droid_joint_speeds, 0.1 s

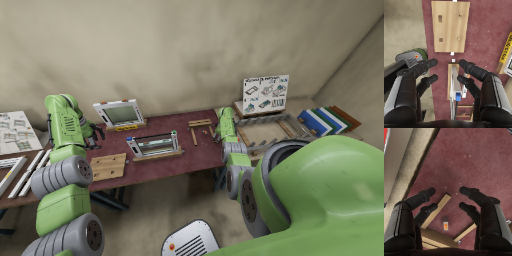R joints 31 30 20 39 146 107 3, 542 -477 73, 0 1 -100, -37 93 0, 45, tips 18 -31 146, 18 30 147, -18 31 147, -18 -31 146. L joints 5 47 37 21 132 132 -68, 677 247 294, 1 0 -100, 97 -26 0, 40, tips 18 28 147, 18 -28 146, -18 -29 146, -18 28 147. Torso joints 833. Base. Camera 101 -38 857, 60 -29 -75, -43 -90 0

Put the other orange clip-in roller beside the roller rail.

[-0.01, -0.01, 0.00, 0.01, -0.02, -0.02, 0.02, 0.64, 0.000, 0.000, 0.000, 0.000, 0.000, 0.000, 0.000, 0.000, 0.000, 0.000, 0.000, 0.000, 0.00, 0.04, -0.05, -0.01, 0.02, -0.03, 0.02, 0.68, 0.000, 0.000, 0.000, 0.000, 0.000, 0.000, 0.000, 0.000, 0.000, 0.000, 0.000, 0.000, 0.000, 0.138, 0.041, 0.00]
